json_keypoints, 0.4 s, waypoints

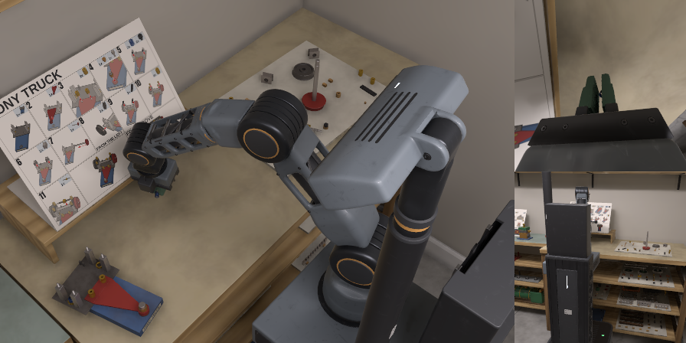R 555 94 99, 13 -19 -97, -92 -38 -5, 9. Base. Camera -205 616 1186, 43 -49 -76, -75 -66 0
{"arm": {"points": [540.1, 116.5, 216.2, 568.8, 99.4, 100.1, 541.9, 88.3, 98.7]}, "base": [0.0, 0.0, 0.000]}

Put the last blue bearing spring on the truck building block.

{"arm": {"points": [547.8, 248.5, 210.4, 558.5, 265.1, 91.3, 532.4, 258.2, 91.0]}}
